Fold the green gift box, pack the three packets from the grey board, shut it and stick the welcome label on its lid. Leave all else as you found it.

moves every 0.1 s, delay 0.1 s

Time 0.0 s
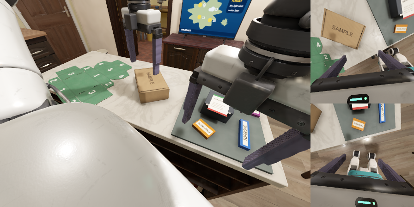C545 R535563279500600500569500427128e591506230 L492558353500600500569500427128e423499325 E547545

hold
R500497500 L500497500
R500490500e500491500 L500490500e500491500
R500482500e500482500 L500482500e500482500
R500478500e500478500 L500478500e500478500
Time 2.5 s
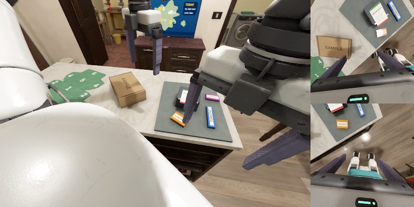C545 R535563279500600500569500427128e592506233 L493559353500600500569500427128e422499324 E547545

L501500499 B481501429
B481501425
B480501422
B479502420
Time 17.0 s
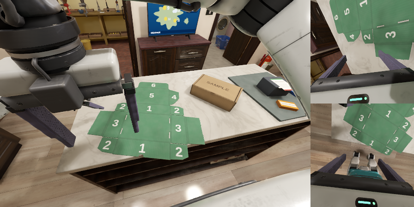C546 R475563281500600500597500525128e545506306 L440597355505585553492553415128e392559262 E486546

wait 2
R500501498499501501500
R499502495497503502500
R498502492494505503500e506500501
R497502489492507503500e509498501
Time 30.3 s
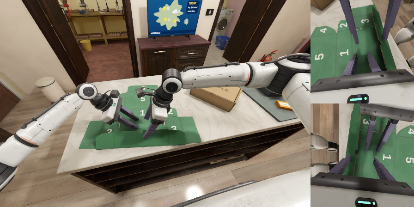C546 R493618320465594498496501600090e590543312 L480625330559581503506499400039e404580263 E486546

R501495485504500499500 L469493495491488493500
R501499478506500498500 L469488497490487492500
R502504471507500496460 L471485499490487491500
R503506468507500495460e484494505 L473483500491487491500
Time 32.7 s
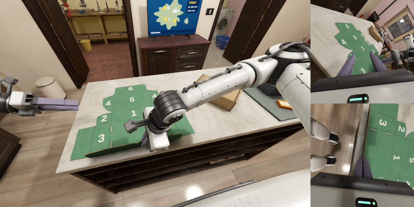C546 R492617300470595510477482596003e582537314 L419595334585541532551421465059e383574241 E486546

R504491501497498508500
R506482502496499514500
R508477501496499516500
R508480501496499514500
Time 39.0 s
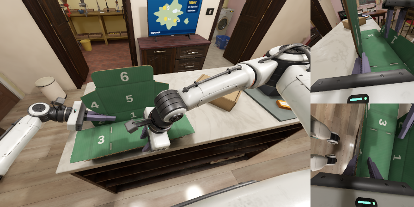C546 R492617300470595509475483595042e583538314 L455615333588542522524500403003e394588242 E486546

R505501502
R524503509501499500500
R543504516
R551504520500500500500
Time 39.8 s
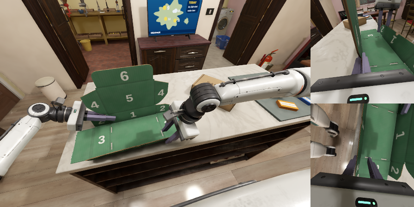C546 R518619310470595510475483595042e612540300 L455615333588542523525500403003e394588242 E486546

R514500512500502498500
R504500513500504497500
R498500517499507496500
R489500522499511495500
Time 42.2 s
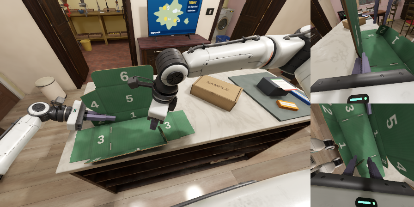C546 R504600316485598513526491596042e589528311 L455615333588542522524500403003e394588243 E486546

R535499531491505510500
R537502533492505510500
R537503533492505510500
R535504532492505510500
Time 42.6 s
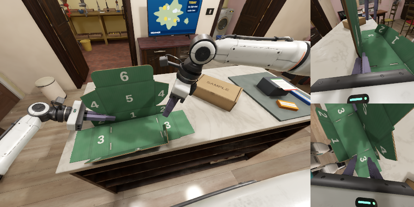C546 R518598329471596502533507594042e608534302 L455615333588542522524500403003e394588242 E486546

R532505532492505509500
R521507531493504508500
R510511531494504507500e494507505
R501516536494504508500e483508515
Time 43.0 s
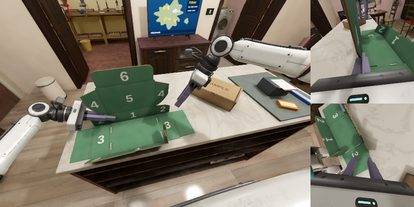C546 R531600343458590493537524590042e615540297 L455615333588542522524500403003e394588243 E486546

R497519541493505509500
R495518535493504507500
R493515524495503505500
R490513512498502503500
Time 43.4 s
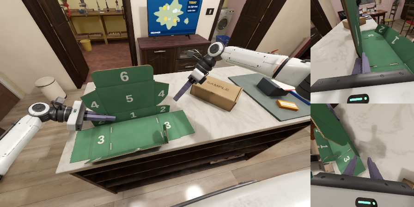C546 R531607359446583486538538584042e605545304 L455615333588542522524500403003e394588242 E486546

R487514505
R481517500
R477520496
R483514495
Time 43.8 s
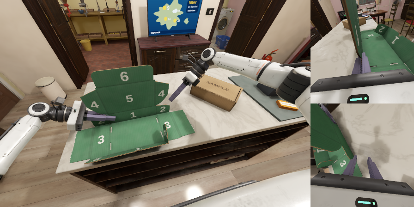C546 R525614362444581485538541583042e599549307 L455615333588542522524500403003e394588243 E486546

R493506494
R501502489501502499500
R504501481501505497500e521491489
R505500473501510494500
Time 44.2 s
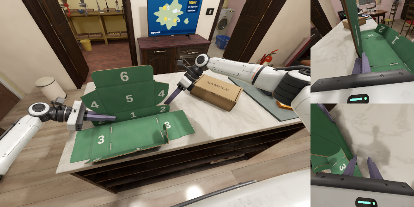C546 R520618359444582486540540582042e600550307 L455615333588542522524500403003e394588242 E486546

R504500467501515493500
R497501465501516493500
R490500467501516493500
R484500472501517493500
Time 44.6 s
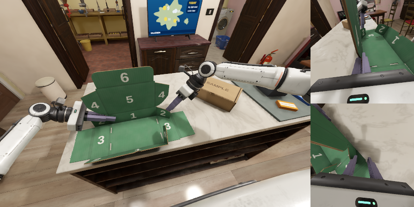C546 R521618346451587499559534574042e611545300 L455616333588542522524500403003e394588243 E486546

R481501477501518494500
R477501483500517494500e480489515 Le498500498
R474501489499517494500
R473500496498517493500
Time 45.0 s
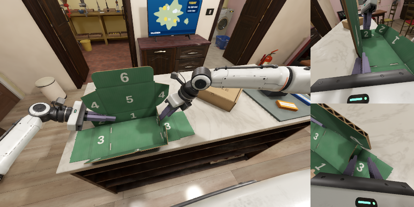C546 R513619336462592512579525556041e608541302 L455615333588542522524501403003e394588243 E486546

R474500501499518494500
R474500509500518494500
R477501513500516495500
R486500509500510497500
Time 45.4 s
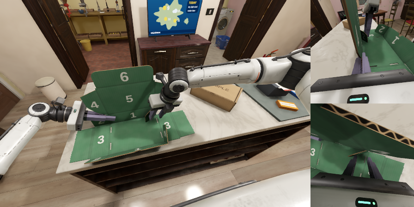C546 R502619336476595520593517533042e591538311 L455615333588542522524500403003e394588243 E486546

R496500503
hold
R501497500
R502484496500499501500
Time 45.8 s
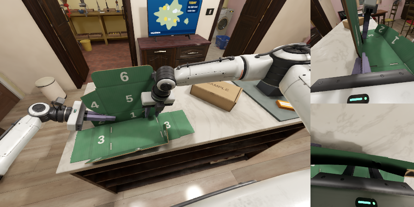C546 R499619339480596522596514525042e585538314 L455615333588542523525501403003e394588242 E486546

R504468492500498501500e511481495
R505461490500497501500
R507462489500496501500
R518473489500490501500
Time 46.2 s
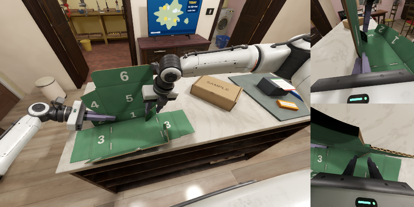C546 R500607336478595521595516527042e588531312 L455615333588542523525500403003e393588242 E486546

R529485488500484500500
R534492487501482500500
R534495485501481501500
R533498484501481501500
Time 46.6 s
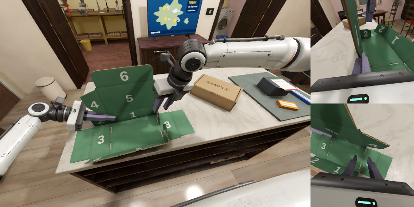C546 R511598330473595517587516546042e602530305 L455615333588542522525500403003e393588242 E486546

R534500483501481500540
R534501483501481500540
R534502483501481500540
R534502483500482500540
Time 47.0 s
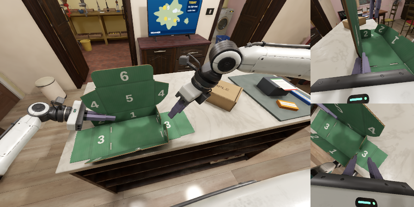C546 R525597323468594511570516569052e619534293 L455615333588542522525500403003e393588242 E486546

R534501482500481500540
R534501483501481501537
R533501486501482501500 L500500502
R524500505498489501500 L496498513501500498500
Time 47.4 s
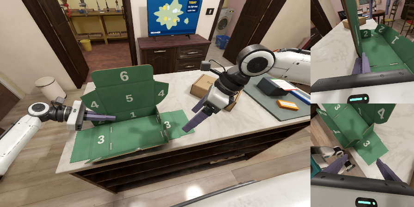C546 R540598315464593502548516586120e630538278 L455615333588542522525500403003e394588242 E486546

R514498526495496501500 L492496525501500496500
R509498537494499501500e489493519 L490496532501500495500
R509499535494500501500 L490495530502499495500
R507506523496500502500 L492492519503499492500
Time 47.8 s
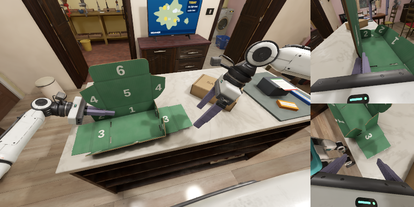C546 R548597323462592493538522590120e630538278 L452613341590537522524499403003e399585252 E486546

R503513510498500503500 L493490508504499490500
R501510504 L496494502503500493500
R501504501500501501500
L500499500
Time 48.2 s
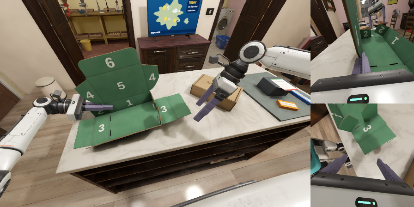C546 R550601330459591489537528589120e628538281 L449610347593527524525500403003e403584258 E486546

hold
R497501500
R485511497500500501500
R473520493499500503500
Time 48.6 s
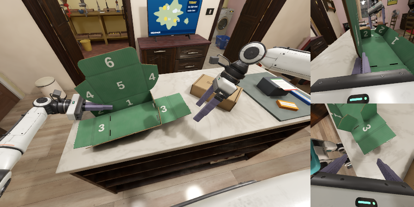C546 R550601330458590489538528588120e628538281 L449610347593527524524500403003e403583258 E486546

R469516491500500503500
R471505492502500500500
R474489493505500497500 L500501500
R474479492507499496500 L502500501500500500500
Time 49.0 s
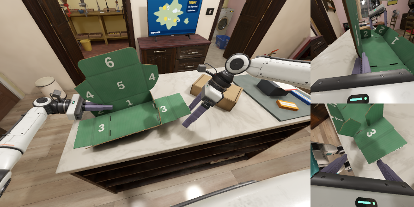C546 R538607327457590490537528589120e625540286 L449610347593527524524500403003e402583258 E486546

R474486490511499495500 L505502501500499502500
R474498490515499494500e490491512 L506505501499499505500
R475508489517500494500e485492515 L505506502499499506500
R476513489517501495500e481495518 L504506503499499505500
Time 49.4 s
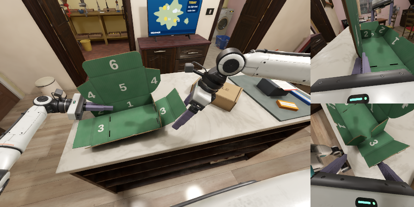C546 R527603323465593505539510592120e621536291 L449612347592533522524500403003e402583258 E486546

R478517489516503494500 L503506503499498504500
R478518490514504493500 L503504503500497503500
R478516492512505491500 L502505502
R479510498510506489500 L501504502500498502500
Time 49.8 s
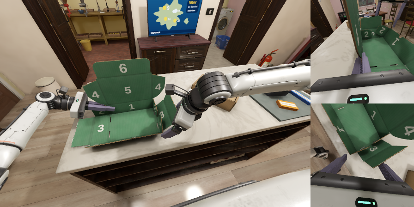C546 R518609319475592530543483589120e609535301 L451614347589541521523500403003e402582259 E486546

R481504508507504492500
R483500518503502495500
R484496521 L500501501
R483494519
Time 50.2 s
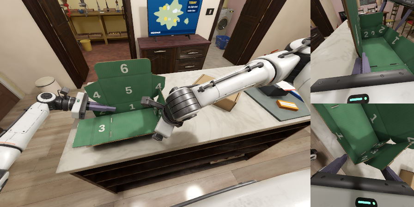C546 R510611322489590541546468583120e589534312 L451615347588541522524500403003e402583258 E486546

R484494515500500500500e485493503
R484495510
R483497504
R481498499499500500500
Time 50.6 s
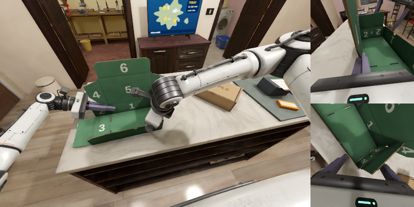C546 R503609328490591540545468583120e582531314 L451614348588541523525500403003e401583258 E486546

R476499494496499500500
R472500492494498500500
R478502492494498500500
R487505495494499499500
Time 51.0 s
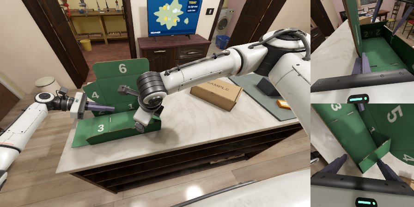C546 R494608326492593536545471584121e573531316 L450615347588541523525500403003e401582258 E486546

R491510497491500497500
R491515497487500494500
R492519498485500492500
R494521499485501490500
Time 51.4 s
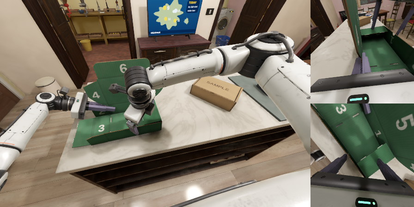C546 R490611325498597524544480587120e565534316 L451615347588542522525500403003e401582258 E486546

R496523499486501489500
R498525498487500490500
R503520499491499493500
R508514501496500496500
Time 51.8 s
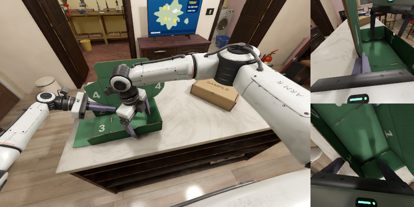C546 R487619324514599503543491590120e552540316 L451615347588542522525500403003e402582258 E486546

R510511502499500498500
R511509503499501498500e502500501
R513505504500501496500
R516499505501500495500
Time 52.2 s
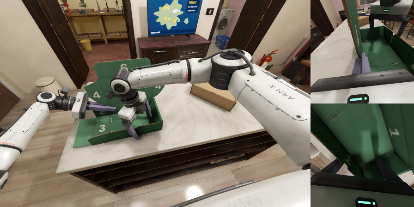C546 R490623324519598500542492590120e550541316 L451615347588542522525500403003e401582258 E486546

R519495505501500495500
R521493505501501494500
R523494505501502493500
R523495505501503493500
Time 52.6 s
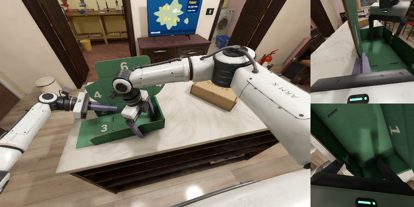C546 R495622326524597502539489591118e552540316 L453614348589540523525500403003e402583258 E486546

R519497504
R514499503501504496500 L490502499
hold
hold
